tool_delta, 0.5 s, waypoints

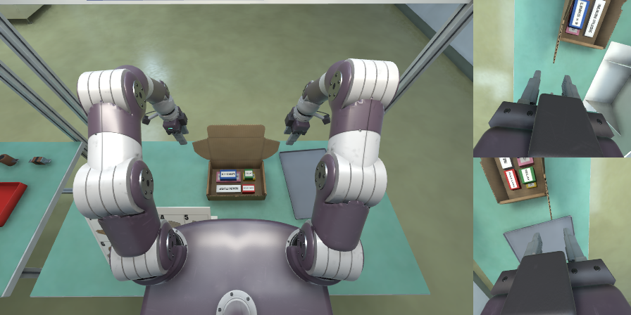R 215 628 488, -14 99 0, -2 0 100, 45. L -217 627 489, 15 99 -1, 3 -2 -100, 45. Base. Head 0 58. Camera 880, 0 85 53, 100 0 0

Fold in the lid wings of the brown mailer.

R525508513500503500500 L526497514501501501500 B500500500 E500499
